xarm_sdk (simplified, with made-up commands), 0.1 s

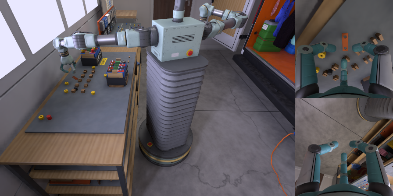R 328 -420 232, 0 0 -100, 33 94 0, 34, tips 0 -25 146, 22 12 147, -22 12 147. L 377 712 73, 5 -4 -100, 84 -54 6, 43, tips 0 30 133, 26 -15 132, -25 -15 133. Base. Camera -878 526 729, 72 -27 -64, -34 -94 1
right.set_servo_cartesian([328.2, -420.3, 232.3, -179.9, -0.1, 160.7])
right.set_gripper_position(204)
right.move_thumb(0.0, -25.2, 146.4)
right.move_index(21.8, 12.5, 146.8)
right.move_middle(-21.5, 12.4, 146.9)
left.set_servo_cartesian([377.2, 712.1, 73.3, 176.5, 0.3, 57.6])
left.set_gripper_position(260)
left.move_thumb(0.0, 30.4, 133.4)
left.move_index(25.5, -14.6, 132.4)
left.move_middle(-25.5, -14.7, 132.6)
base.move(0.0, 0.0, 0.0)

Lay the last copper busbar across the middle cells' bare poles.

right.set_servo_cartesian([328.2, -420.4, 232.3, -180.0, -0.1, 160.7])
right.set_gripper_position(207)
right.move_thumb(0.0, -24.9, 146.4)
right.move_index(22.2, 13.1, 146.8)
right.move_middle(-22.2, 12.9, 147.0)
left.set_servo_cartesian([375.3, 708.4, 60.7, 175.8, 0.1, 39.1])
left.set_gripper_position(270)
left.move_thumb(0.0, 30.6, 133.0)
left.move_index(26.5, -15.5, 132.9)
left.move_middle(-26.8, -15.2, 133.1)
base.move(-0.1, 0.1, 0.0)
